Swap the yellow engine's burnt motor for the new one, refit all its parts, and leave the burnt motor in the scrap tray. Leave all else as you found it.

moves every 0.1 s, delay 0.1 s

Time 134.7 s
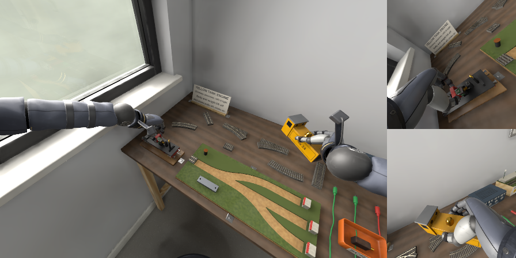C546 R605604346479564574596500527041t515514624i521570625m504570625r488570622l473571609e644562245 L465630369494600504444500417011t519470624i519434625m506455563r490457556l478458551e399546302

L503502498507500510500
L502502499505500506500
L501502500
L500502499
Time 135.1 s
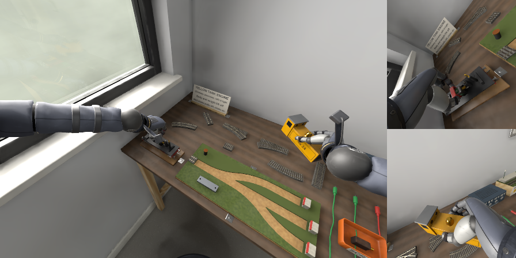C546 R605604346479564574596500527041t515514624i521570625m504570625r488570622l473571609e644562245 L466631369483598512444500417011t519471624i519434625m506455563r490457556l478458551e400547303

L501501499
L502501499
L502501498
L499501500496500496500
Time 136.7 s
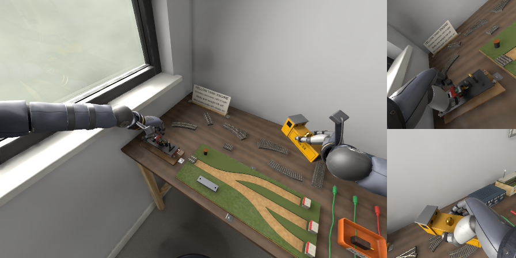C546 R605604346479564574596500527041t515514624i521570625m504570625r488570622l473571609e644562246 L465633369500600500444500417011t519470624i519435625m506455563r490457556l478458551e399548302

L499506501
L498508501i506536482
L498510501
L498512502
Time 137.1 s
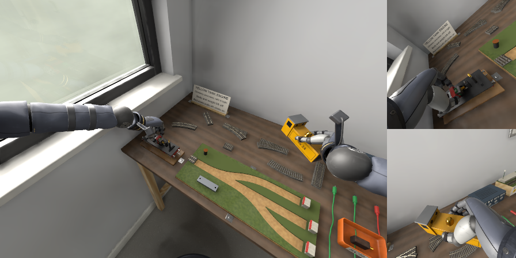C546 R605603346479564574596500527041t515514624i521570626m504570625r488570622l473571609e644563246 L466633369501600501443501418010t518470624i516435625m506455563r490457556l478458551e399548302

L498514502
L497516501t502461481
L497518501
L497520502
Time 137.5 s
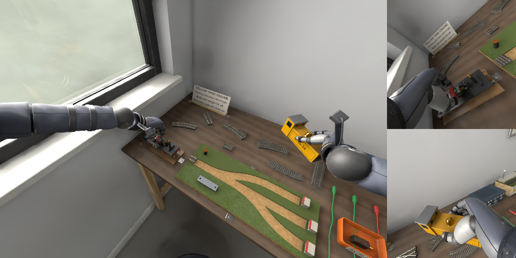C546 R605603346479564574596500527041t515514624i521570626m504570625r488570622l473571609e644563247 L466634370501600501443502418010t517471624i516435624m506455563r490457556l478458551e399549303

L496522502498499501500
L496523501
L499502504500500500500
hold
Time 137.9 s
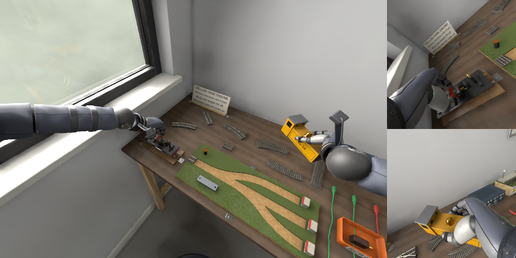C546 R605603346479564574596500527041t515514624i521570626m504570625r488570622l473571609e644563247 L466634370501600501444502417011t516472624i515436624m506455563r490457556l478458551e399550304

hold
L499503502
hold
hold
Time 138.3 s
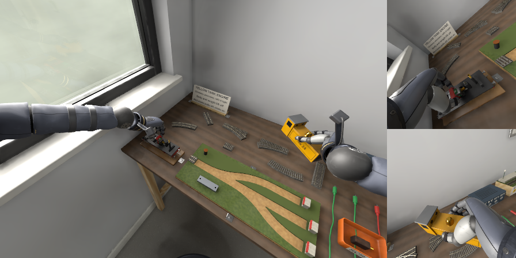C546 R605603346479564574596500527041t515514624i521570626m504570625r488570622l473571609e644562246 L466633370502600501443502418012t516473624i516437624m506455563r490457556l478458551e399549302

L499504503499500501500t505453475i508537479
L499504503499500502500t505452474i508538478
L499505502
L499507503i508539478
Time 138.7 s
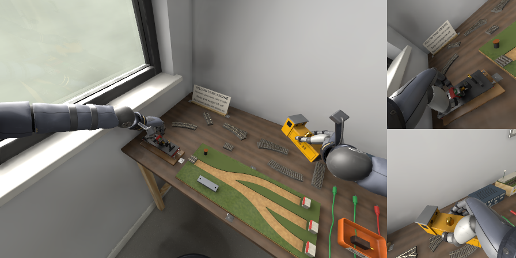C546 R605603346479564574596500527041t515514624i521570626m504570625r488570622l473571609e644562246 L466634370500600500443500418011t517473624i515437624m506455563r490457556l478458551e399549303

L499510503
L499512503
L499514503499499501500
L499516503
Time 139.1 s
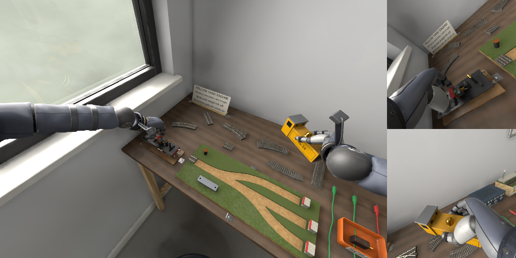C546 R605603346479564574596500527041t515514624i521570626m504570625r488570622l473571609e644563247 L467634370500600501444501417011t516472624i516437624m506455563r490457556l478458551e400549304

L499518502499500501500
L498520502
L498522503
L498524503
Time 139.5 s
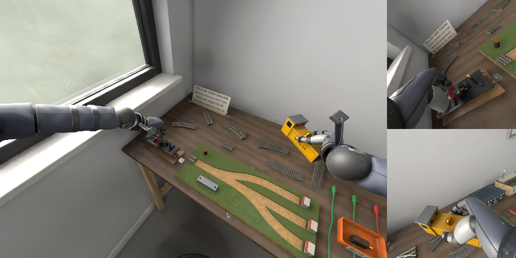C546 R605603346479564574596500527041t515514624i521570626m504570625r488570622l473571609e644563247 L467634371500600501444501417011t516473624i516438623m506455563r490457556l478458551e400550304

L498526502
L498526502
hold
L498519502
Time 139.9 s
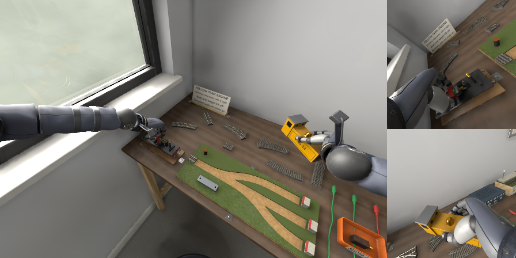C546 R605603346479564574596500527041t515514624i521570626m504570625r488570622l473571609e644563247 L467636371500600500444500417011t515472624i516437624m506455563r490457556l478458551e400551305

L498517503
L498514503e500505501
L498512503e502501501
L499509503e500502500
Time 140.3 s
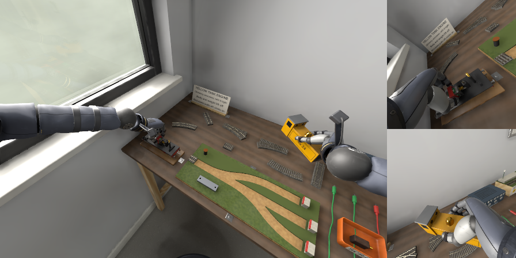C546 R605603346479564574596500527041t515514624i521570626m504570625r488570622l473571609e644563247 L466636370500600499444499417011t515472624i516437624m506455563r490457556l478458551e400550304

L499507502e500503500
L499504503
R500501502 L500502502
L500499502
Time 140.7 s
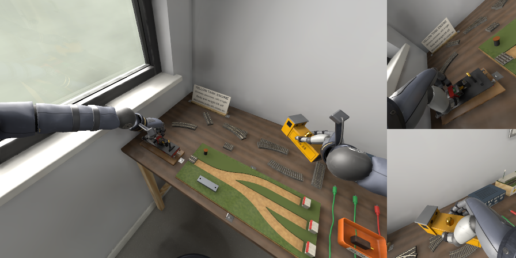C546 R605603346479564574596500527041t515514624i521570626m504570625r488570622l473571609e644562246 L466636370499600499444499417011t515472624i516437624m506455563r490457556l478458551e400549303

L500498502
L501499502
hold
Li508540476
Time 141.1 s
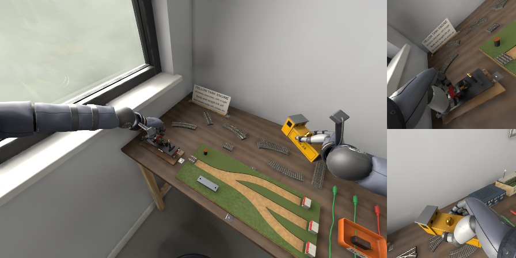C546 R605603346479564574596500527041t515514624i521570626m504570625r488570622l473571609e644562246 L466635369499600499444499417011t514472624i516436624m506455563r490457556l478458551e400549303

hold
Lt508452473i508542474
Lt509450471i509543473
hold
L501503502i509544472
L501505502
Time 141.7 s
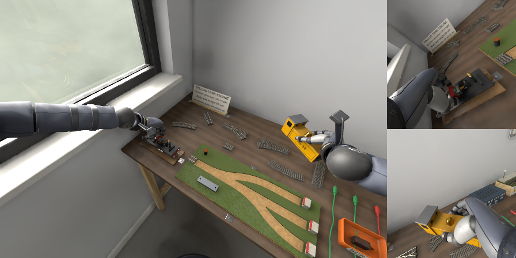C546 R605603346479564574596500527041t515514624i521570626m504570625r488570622l473571609e644562246 L466635369499600499444499417011t515471624i516436624m506455563r490457556l478458551e400549303

L501507502
L501509502
L500511502
L500513502
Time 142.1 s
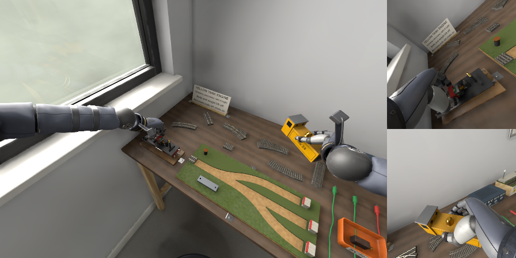C546 R605603346479564574596500527041t515514624i521570626m504570625r488570622l473571609e644562246 L466636370500600500444500417011t514472624i516437624m506455563r490457556l478458551e400549304

L500515502
L500517502
L500519502
L500521502
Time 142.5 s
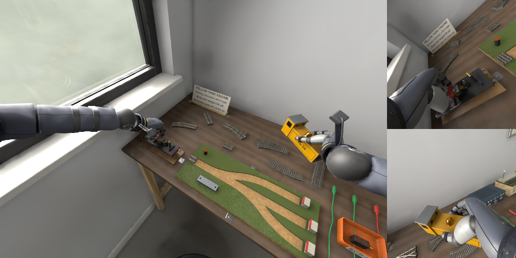C546 R605603346479564574596500527041t515514624i521570626m504570625r488570622l473571609e644563247 L466636371500600501444501417011t514472624i516437623m506455563r490457556l478458551e400550305

L500523502
L500524502
L500504505499500500500
hold
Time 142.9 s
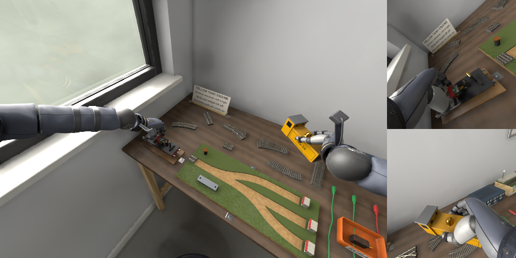C546 R605603346479564574596500527041t515514624i521570626m504570625r488570622l473571609e644563248 L466636371500600500444500417011t514471624i516436623m506455563r490457556l478458551e400550305

hold
Lt507450470i509543474
hold
hold
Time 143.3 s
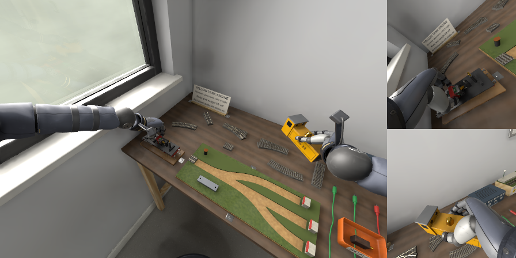C546 R605603346479564574596500527041t515514624i521570626m504570625r488570622l473571609e644562247 L466635370500600500444500417011t515472624i516436623m506455563r490457556l478458551e400550304

L500504505t507453475i508540477
L500503504t503477493i503520493
L500503504t500501500i500499500
Lt500501500i500498500
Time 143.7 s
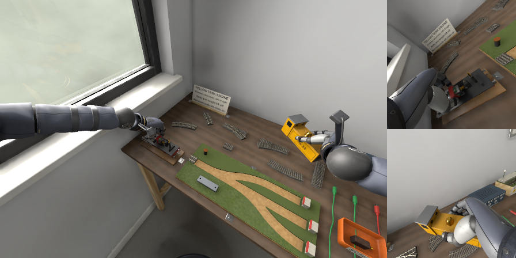C546 R605603346479564574596500527041t515514624i521570626m504570625r488570622l473571609e644562246 L466635370500600500444500417012t515473624i516437623m506455563r490457556l478458551e400550303

R499501502 L499503503t500501499i500496500
L499501502t500501499i500495500
L499495501t499508499i499491501m500501504r500502502l500501501
L500488500t499507500i499492502m500502507r500501504l501502505
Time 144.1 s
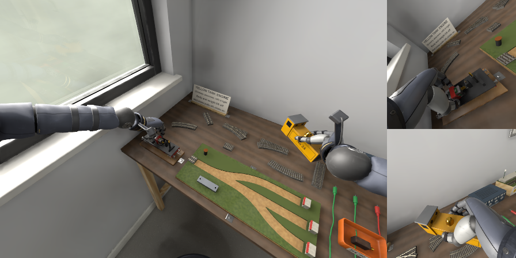C546 R605604346479564574596500527041t515514624i521570626m504570625r488570622l473571609e644563246 L466635370500600500444500417019t516478624i516433623m506455563r490457556l478458551e400550303

L501482499t499505501m500502508l500502504
L501481499t500500501m500500506r500501506l501502504
L501483498i500499500m500499505l500501505e499488498
L502485498r500501505
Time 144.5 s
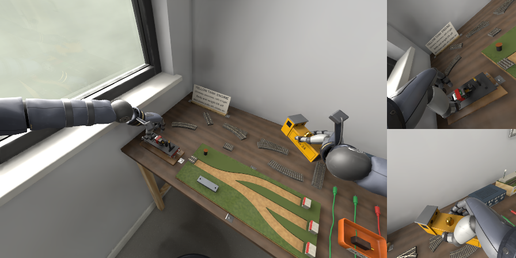C546 R605604346479564574596500527041t515514624i521570626m504570625r488570622l473571609e644563246 L466628370500600500444500417027t515483624i515426625m506457571r490459562l479461556e398547301

R501500499 L502491499r500500502
Rm500495499r500495498l500499500 Lr500500502
L500500500
hold
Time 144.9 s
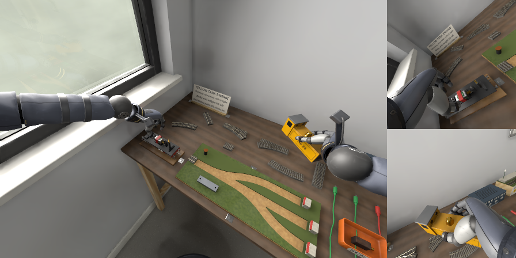C546 R605603346479564574596500527041t515514624i521570626m504570625r488570621l473570609e644562245 L466624370500600500444500417027t515482625i515425625m506456574r490460565l478461559e398543301

hold
Lt505497500i500496500m500500501
Lt530483498i501480499m499501515r500501505l501500501
Rt499522496r501496499 Lt549462485i504459492m497472546r498491535l500501513
Lt548443468i507441476m497419545r493449554l492479540
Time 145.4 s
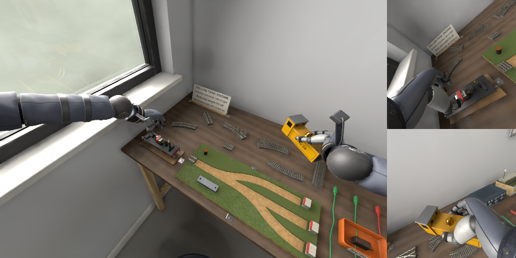C546 R605604346479564574596500527041t515514624i521570626m504570625r488570621l473570609e644562245 L466624370500600500444500417024t532474625i515413625m506458583r490461569l479461560e398543301

Lt521435456i509453475m499398515r493405532l481436538
Lt493446460i508474481m501421487r494405497l479421514
Lt484469477i505492492r498441477l486439490
Lt491490493i501502501m500492494r500484489l496475486
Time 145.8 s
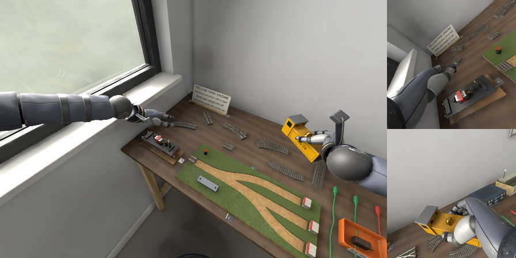C546 R605604346479564574596500527041t515514624i521570626m504570625r488570621l473570609e644562245 L467624370500600500444500417030t565403578i525359600m504356611r483366607l459395599e398543301

Lt497506506i494523518m499521513r500504503l500495496
Lt494521513i491555529m499569514r502549521l503520511
Lt483535513i492580522m501597481r506589500l512561508
Lt472544503i498573507m503578455r507589463l518576479
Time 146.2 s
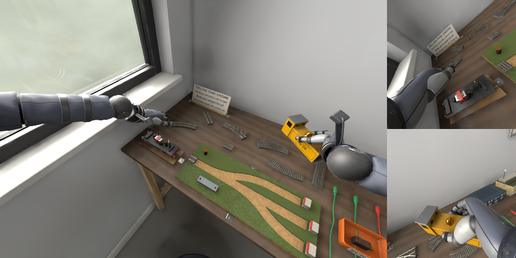C546 R605604346479564574596500527041t515514624i521570626m504570625r488570621l473570609e644562245 L467624370500600500444500417000t554410585i518393623m503399626r483386617l460393598e398543301

Lt472538494i501542498m502536454r505554451l514555459
Lt479526493l509520462
Lt491511497m500501492r501502490l503502483
Lt496503497i500503499r500500494l501500495
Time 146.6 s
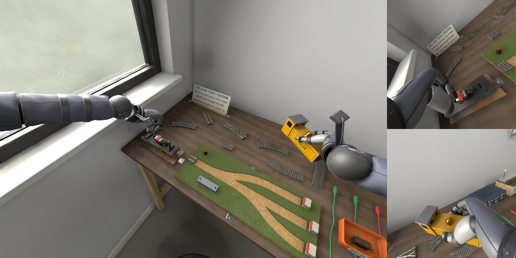C546 R605604346479564574596500527041t515514624i521570626m504570625r488570621l473570609e644562245 L466624370500600500444500417000t525454583i517449626m506456576r490460572l477461563e398543301

L499501499502500499500t498501499i500503499r500500495
L499503497506500496500
R499499500 L498505495510500493500t498501498r500500498
L497507493513500491500
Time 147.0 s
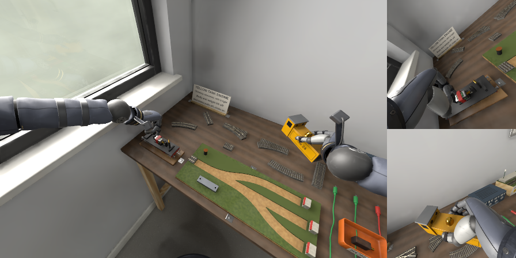C546 R605604346479564574596500527041t515514624i521570626m504570625r488570621l473570609e644562245 L466625369504600506444507417000t522455582i517452625m506457574r490460567l478461560e396545299

L497507493513500491500
L498505494510500492500
L499502497507500495500
hold
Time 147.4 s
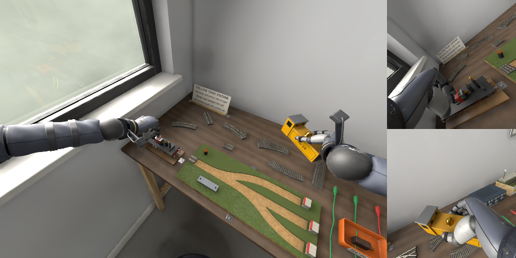C546 R605603346479564574596500527041t515514624i521570626m504570625r488570621l473570609e644562246 L466628367516596523447528420000t521456580i517452625m506457574r490460566l478461560e388557291

Ri500489497m500494498r500497499
hold
hold
hold
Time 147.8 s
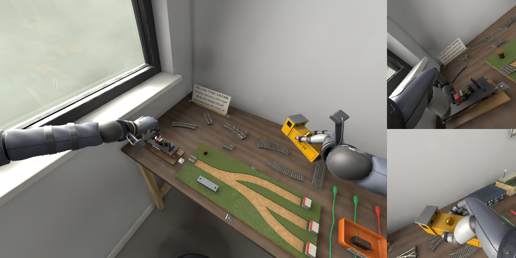C546 R605603346479564574596500527041t515514624i521570625m504570625r488570621l473570609e644562245 L466628367516596525447530421000t521456580i517452625m506457574r490460566l478461560e387560289

hold
L499500499
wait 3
L500501500
L501502501
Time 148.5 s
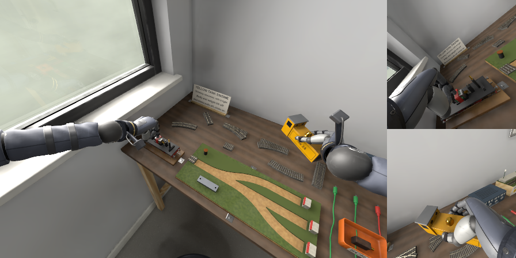C546 R605603346479564574596500527041t515514624i521570625m504570625r488570621l473570609e644562245 L466628367516596525447530421000t521456580i517452625m506457574r490460566l478461560e386560289

L501503502
L500504501
L500505500
L499507500i500501500
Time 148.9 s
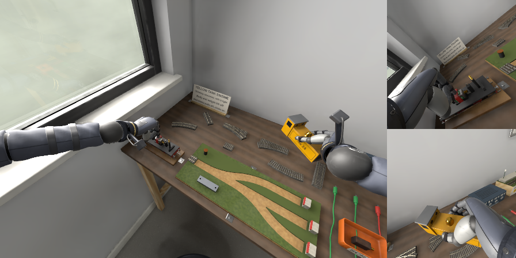C546 R605603346479564574596500527041t515514624i521570625m504570625r488570621l473570609e644562245 L466629368517595525447530421000t521456580i517452625m506457574r490460566l478461560e387561290

L499509500
L499511500
L499513500
L498515499
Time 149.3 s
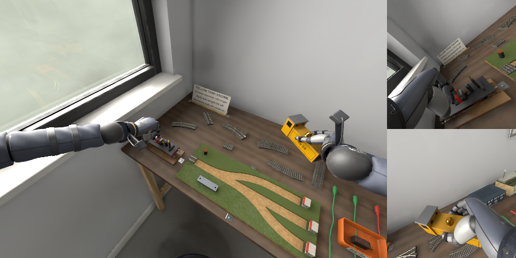C546 R605603346479564574596500527041t515514624i521570625m504570625r488570621l473570609e644562246 L466629368517595526447531421000t521456580i517453624m506457574r490460566l478461560e387562290

L498518499
L498520500i499499500
L498522500
L497524500i499498501
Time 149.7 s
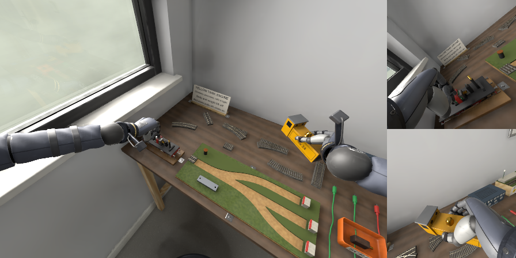C546 R605603346479564574596500527041t515514624i521570625m504570625r488570621l473570609e644563247 L466629369518595527447532422000t521456580i517453624m506457574r490460566l478461560e387563291

L497524500
L499502503499500500500
hold
hold
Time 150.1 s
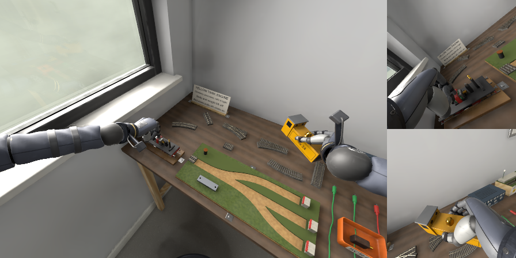C546 R605603346479564574596500527041t515514624i521570625m504570625r488570621l473570609e644563247 L466629369518595527447532422000t521456580i517451625m506457574r490460566l478461560e386563290

Li500499500
Rt501522496r500498499 Li500499500
R500500500 L500504500
L501502501499500501500
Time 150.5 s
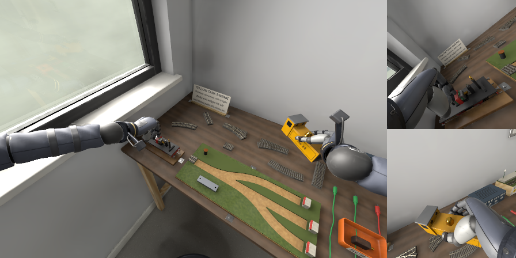C546 R605603346479564574596500527041t515514624i521570625m504570625r488570621l473570609e644562246 L466629369518595527447532422000t521456580i517452624m506457574r490460566l478461560e387563290

L501496500497500503500
L502490500493500505500
L503485501487500509500i500502500
L502485502484499512500
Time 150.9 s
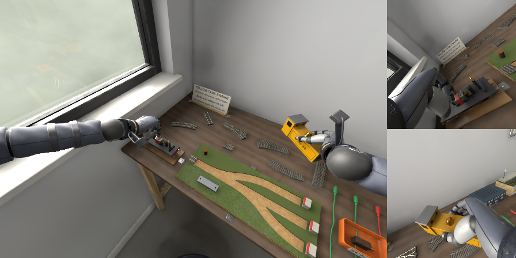C546 R605603346479564574596500527041t515514624i521570625m504570625r488571621l473570609e644562245 L467627368515597522446526420000t521456580i517453624m506457574r490460566l478461560e389557292

L501488502486499510500i500501500
L501493501489500507500i500499501
hold
L499499499
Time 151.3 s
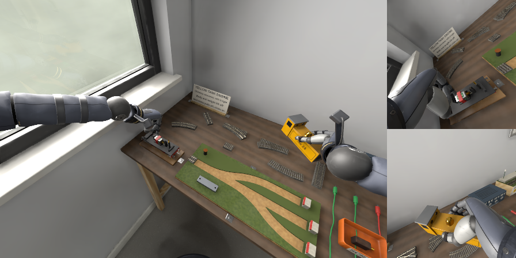C546 R605604346479564574596500527041t515514624i521570625m504570625r488571621l473570609e644562245 L467622368500600501444501417000t521456580i517453624m506457574r490460566l478461560e397541300

hold
hold
hold
hold
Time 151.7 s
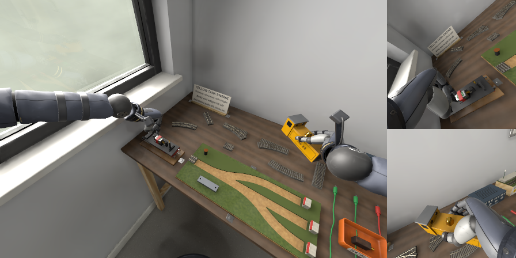C546 R605603346479564574596500527041t515514624i521570625m504570625r488571621l473570609e644562246 L467622368500600500444500417000t521456580i518454624m506457574r490460566l478461560e398541300

L501500500
hold
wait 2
Lt500500504i499494502m500500502
Lt499503521i498477505m500498516
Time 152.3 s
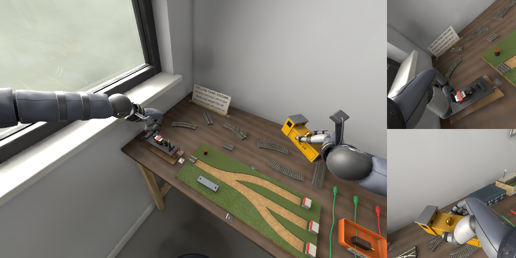C546 R605603346479564574596500527041t515514624i521570625m504570625r488571621l473570609e644562245 L467622368500600500444500417000t521456580i518453624m506457574r490460566l478461560e398541300

Lt496522540i501460504m499486536
Rt500522496r500499500 Lt495545539i503456500m499455546l501500500
Lt496550523i506465497m501441534
L500500500t498537505i506475495m502452515
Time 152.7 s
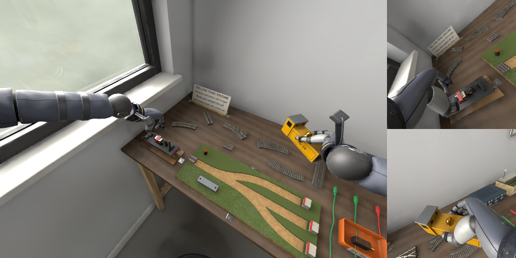C546 R605603346479564574596500527041t515514624i521570625m504570625r488571621l473570609e644562245 L467622368500600500444500417047t517485623i519414629m505431619r490460566l478461560e398541300

Lt499518498m501475502
hold
Li501494498
hold
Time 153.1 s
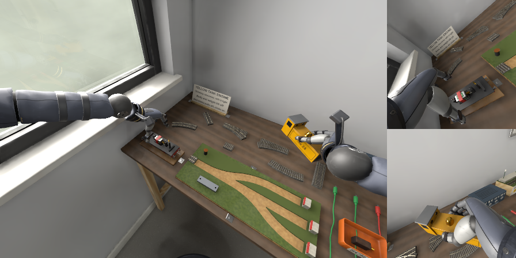C546 R605603346479564574596500527041t515514624i521570625m504570625r488571621l473570609e644562245 L467622368500600500444500417096t515511623i523399626m506394626r490460566l478461560e398541300

hold
L507491494t500493501i500502500m500503499
L515483487t500484501i500511500m500511499
L524485477t500485501m500511500
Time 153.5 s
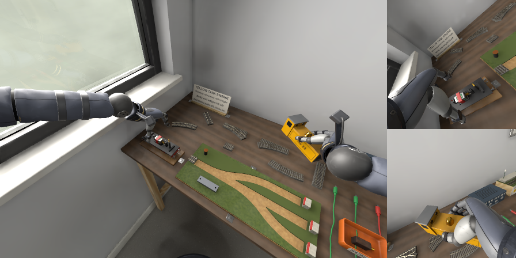C546 R605603346479564574596500527041t515514624i521570625m504570625r488571621l473570609e644562245 L470619367500600500444500417095t515508624i523400626m506396625r490460566l478461560e398540300

L531492469t500488500m500513500
L535498466t500488500i500508499m500513500
L535502465t500486500i500512500m500512500
L535504465t500494500i500512500m500512500
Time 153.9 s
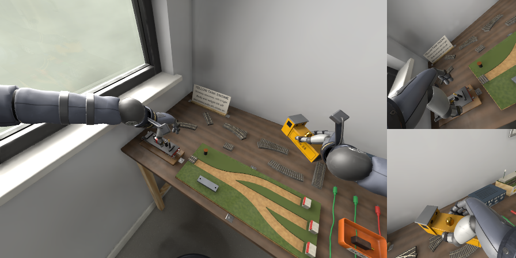C546 R605603346479564574596500527041t515514624i521570625m504570625r488571621l473570609e644562246 L483617353500600500444500417063t515491624i523412625m506413625r490460566l478461560e400538302

L535506466t500496500i500510500m500510500e519505514
L536508467t500498500i500505500m500505500e524506516
L537511468i500504500m501503500e530511518
L537513469t500501500i501500500m501500500
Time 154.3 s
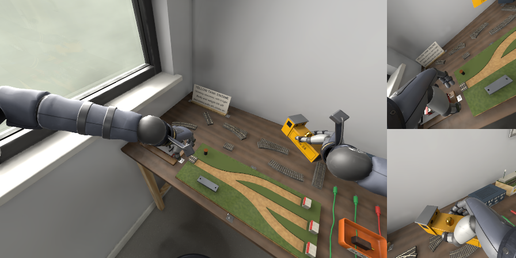C546 R605603346479564574596500527041t515514624i521570625m504570625r488571621l473570609e644562246 L499620338500600500444500417046t515484625i523423625m506423625r490460566l478461560e409541308

L536515470t500493499i500504499m500505499r500500499l501500499
L535516471t500498500i500501500m500501500r500499500l501500500
L532516474t500491499i500504500m500504500r500500499l500500499e536518513
L521519483t500501500i500499500m500498500r500500501l500499500e526514508
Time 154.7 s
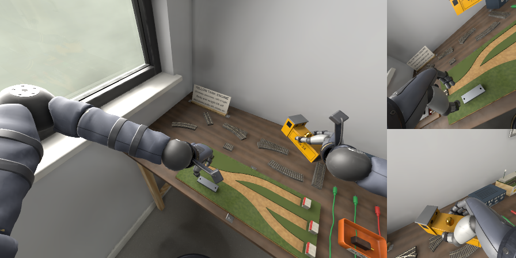C546 R605604346479564574596500527041t515514624i521570625m504570625r488571621l473570609e644563245 L515627325500600500444500417039t515480624i524426625m506426625r490460566l479461560e424550315

L509520492i500499500m500499500l500499500e513515503
L502512498l500500501
hold
hold
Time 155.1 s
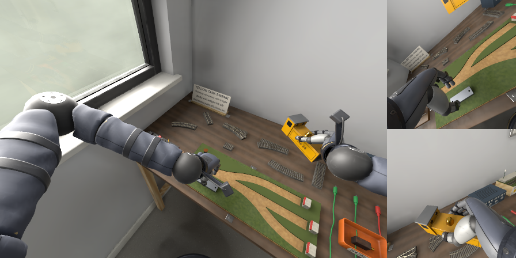C546 R605603346479564574596500527041t515514624i521570625m504570625r488571621l473570609e644562245 L519633322500600500444500417041t515481624i524425625m506425625r490460566l478461560e431555317

L499500499
hold
L500500500
hold
hold
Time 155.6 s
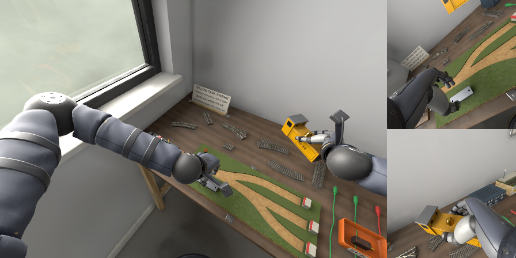C546 R605603346479564574596500527041t515514624i521570625m504570625r488571621l473570609e644562245 L519633322500600500444500417041t515481624i524425625m506425625r490460566l478461560e431555317

L500508500500499500500
L500517499500498500500
L500519499500498500500
L499516500t500496500i500504500m500504500
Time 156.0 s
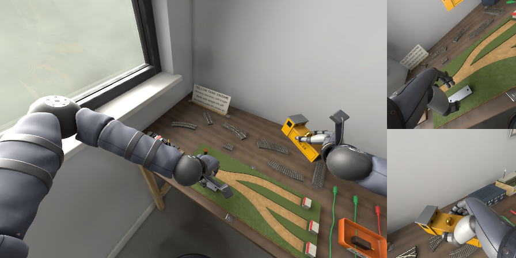C546 R605603346479564574596500527041t515514624i521570625m504570625r488571621l473570609e644562246 L519636322500600500445500416041t515481624i524425625m506425625r490460566l478461560e432558317

L499514500t500495500
L500513499i500504500m500504500e502506500
Lt500496500i500504500m500504500e503503500
L500502500t500497500i500504500m500504500
